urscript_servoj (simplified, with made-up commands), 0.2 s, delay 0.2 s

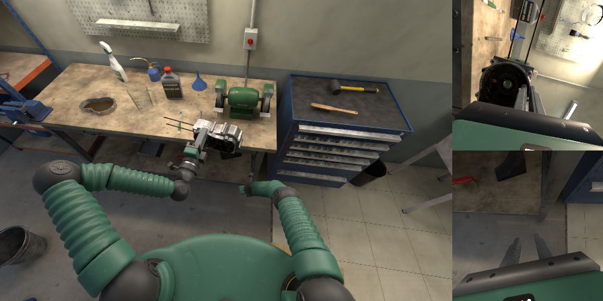R joints 2 114 25 47 76 -13 74, 571 -87 420, 35 7 -93, 20 -98 0, 34. L joints 53 75 56 137 154 77 38, 586 130 966, 98 -19 2, -1 4 100, 8. Torso joints 585. Base. Head 4 56. Camera 107 7 1559, 55 4 -83, 7 -100 0
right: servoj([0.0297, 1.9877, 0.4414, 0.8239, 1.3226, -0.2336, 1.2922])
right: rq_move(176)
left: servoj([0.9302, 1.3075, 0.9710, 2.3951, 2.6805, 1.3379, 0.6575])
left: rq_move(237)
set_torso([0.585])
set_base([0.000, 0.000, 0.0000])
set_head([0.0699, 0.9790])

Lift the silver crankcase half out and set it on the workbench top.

right: servoj([0.0303, 1.9847, 0.4402, 0.8314, 1.2994, -0.2344, 1.3166])
left: servoj([0.7126, 1.4182, 1.0433, 2.1785, 2.8387, 1.3982, 0.5955])
left: rq_move(255)
set_base([0.000, 0.000, -0.0001])
set_head([0.0673, 0.9788])
